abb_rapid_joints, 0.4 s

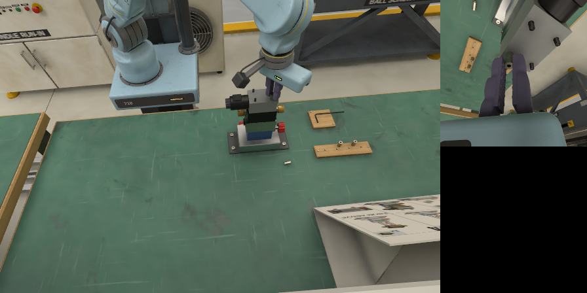R joints -45 32 4 83 -24 77 -105, 436 413 219, 0 1 -100, -73 -68 -1, 9. Torso joints 473. Base. Camera 873 287 654, -56 -1 -83, 6 100 -5
MoveAbsJ [-45.0,31.7,4.1,82.8,-23.7,76.8,-105.4], vmax, fine, tool0;
g_MoveTo 9.1;
Set_torso [472.7];
Set_base [0.0,0.0,0.0];

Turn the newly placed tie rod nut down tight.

MoveAbsJ [-53.3,32.3,-8.6,82.2,-16.3,77.5,-61.1], vmax, fine, tool0;
g_MoveTo 0.5;
Set_base [0.0,-0.2,0.0];
